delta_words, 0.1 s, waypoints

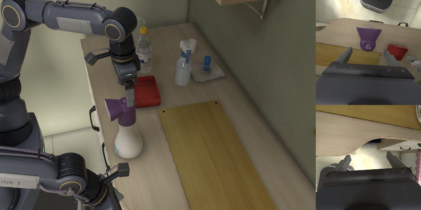R -70 773 370, 47 88 3, 39 -18 -90, 110. L -86 644 695, 0 100 0, -33 0 94, 96. Base. Camera 918, 1 71 70, 100 -2 0

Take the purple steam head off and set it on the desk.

R right 27 down 31 away 88 tipaway 7 ccw 13 tipright 14 L right 0 cw 1 B500500499
